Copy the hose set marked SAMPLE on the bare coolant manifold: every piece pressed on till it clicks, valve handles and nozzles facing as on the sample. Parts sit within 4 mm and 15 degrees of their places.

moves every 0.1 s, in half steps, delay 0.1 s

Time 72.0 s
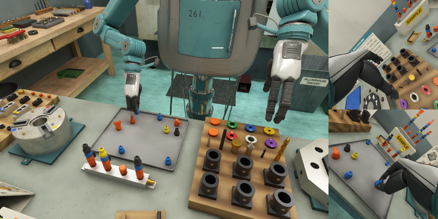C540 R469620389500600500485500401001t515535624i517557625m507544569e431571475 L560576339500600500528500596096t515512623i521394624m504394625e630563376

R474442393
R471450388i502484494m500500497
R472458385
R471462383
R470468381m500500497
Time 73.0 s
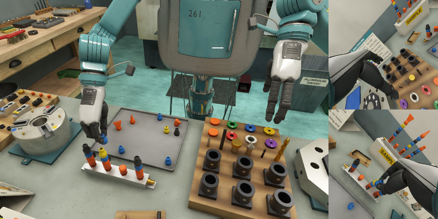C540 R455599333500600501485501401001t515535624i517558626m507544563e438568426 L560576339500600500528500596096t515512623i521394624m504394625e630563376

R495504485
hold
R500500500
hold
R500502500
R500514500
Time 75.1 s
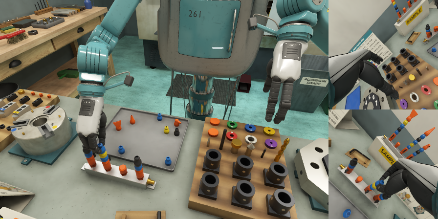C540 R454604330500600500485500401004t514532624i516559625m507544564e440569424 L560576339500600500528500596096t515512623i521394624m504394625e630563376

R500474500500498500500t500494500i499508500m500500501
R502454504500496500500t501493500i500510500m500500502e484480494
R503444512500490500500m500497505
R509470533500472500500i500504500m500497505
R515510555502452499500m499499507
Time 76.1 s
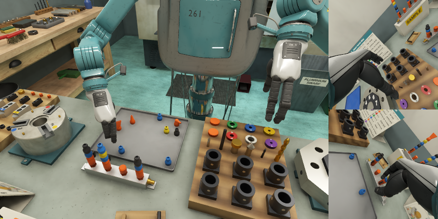C540 R459612347500600500534500406018t515524625i515570625m506543574e431568437 L560576339500600500528500596096t515512623i521394624m504394625e630563376

R505568520502476499500
R502548510502486499500
R502530504500494500500
R501514502
R500504500
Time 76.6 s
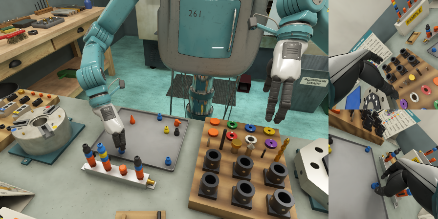C540 R460625351500600500549500413018t515524625i515570625m506543574e432570440 L560576339500600500528500596096t515512623i521394624m504394625e630563376

hold
hold
R498514501t501504500i500498500
R498528501t501506500i500496500
R500528500t500506500
R500518500t500505500i500496500
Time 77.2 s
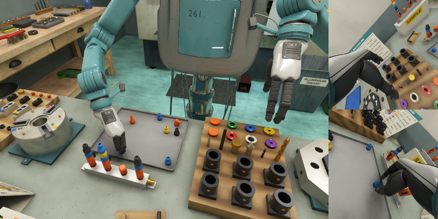C540 R460628351500600500549500413014t515527625i515569625m506543574e433571440 L560576339500600500528500596096t515512623i521394624m504394625e630563376

R500510500t500504500i500496500
Rt500504500i500496500
Rt500505500i500496500
Rt500505500i500496500
Rt500505500i500495500
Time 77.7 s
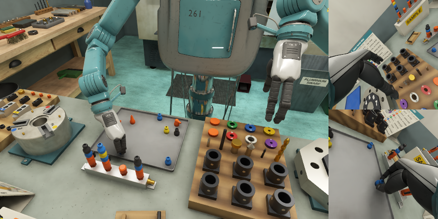C540 R460631351500600500549500413004t515534625i516563625m506543574e434572440 L560576339500600500528500596096t515512623i521394624m504394625e630563376

R500498500t500501500i500499500
R500488500t500506498i501494498m500500499
R497476499t501512496i502488496m500500497
R494456496t501516494i502485495
R490438489i502486495m500500497
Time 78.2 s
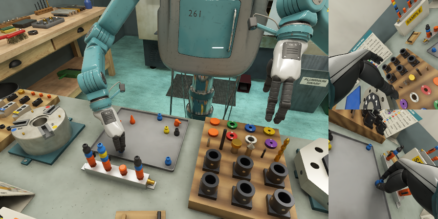C540 R460627351500600500549500413001t515536624i516560625m506544572e433571440 L560576339500600500528500596096t515512623i521394624m504394625e630563376

R478424477t501516494i502485494m500500497
R464418466i503485495m500500497
R452420454m500500497
R447430448
R450446451t502515495m500500497
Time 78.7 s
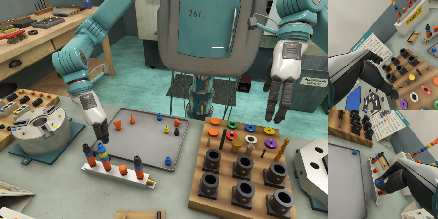C540 R451607342500600500548500413000t515537624i517560625m506544568e428564434 L560576339500600500528500596096t515512623i521394624m504394625e630563376

R458462458
R468480471
R481492483m500500497
R491498491
hold
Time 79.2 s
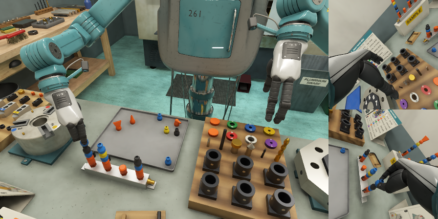C540 R442600334500600500549500413000t514537624i517560625m506544565e429558425 L560576339500600500528500596096t515512623i521394624m504394625e630563376

Rt504515495m500501499
hold
R499502503
R499506503
R497510504
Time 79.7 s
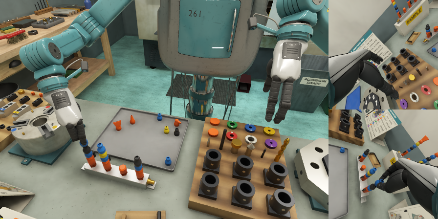C540 R442600334500600500549500413000t515537624i517560625m506545563e429558424 L560576339500600500528500596096t515512623i521394624m504394625e630563376

R499516503
R498520501
R500524500
R501526502
R501532506t504515495
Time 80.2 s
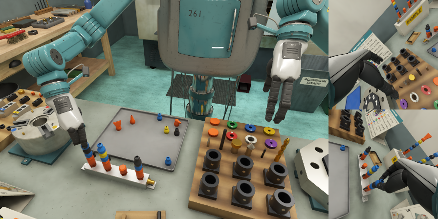C540 R442604334500600499548499413000t515537624i517560625m506545563e430559425 L560576339500600500528500596096t515512623i521394624m504394625e630563376

R500544509
R499544507t501512496i500489496
Rt501507498i500494498m500500502
Rt501507498m500499503
Rm500499504
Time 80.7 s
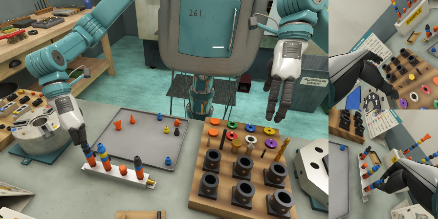C540 R442605334500600498548498412001t514536624i516560625m506545564e430560426 L561576340500600500528500596096t515512623i521394624m504394625e630563376

R499538507t501505499i500495499m500500502
R500524504t500502500i500498500m500501499
R500510500t500499500i500501500m500500498
R499502498i500501500m500500498
R501496497t500498500i500502500m500500499
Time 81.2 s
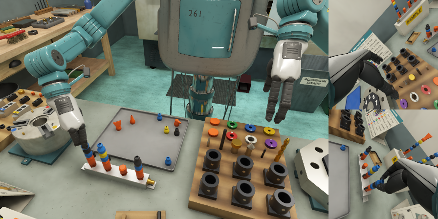C540 R442605334500600499548499413003t513535624i516561625m506544565e430560425 L561576339500600500527500596096t515512623i521394624m504394625e630563376

R502484499t500498500i500503500
R506472499t500492500i500506500m500500501
R523460502500504500500t501489500i500508500m500500502
R546460505500506500500t501491500i499505500m500499507
R579482507500510500500t501496500m500499507
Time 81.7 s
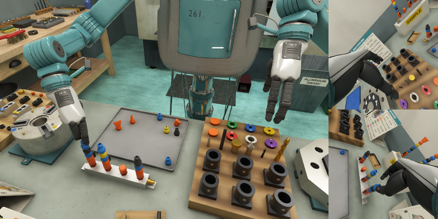C540 R445598334500600500547500412015t514526624i516568625m506544565e429558425 L560576339500600500528500596096t515512623i521394624m504394625e630563376

R604508508500514500500i500501500m500500507
R615530510500514500500
R613540509500512500500m500500502
R609550510500512500500m500500502
R606556509500512500500
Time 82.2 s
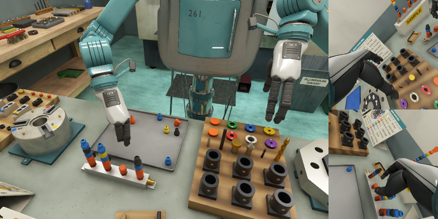C540 R473603337500600500537500407018t515524624i516570625m506543573e436565425 L560576339500600500528500596096t515512623i521394624m504394625e630563376

R604562508499512498500
R596566507499512498500
R577566508500512500500
R554560506500510500500
R529546504500506500500
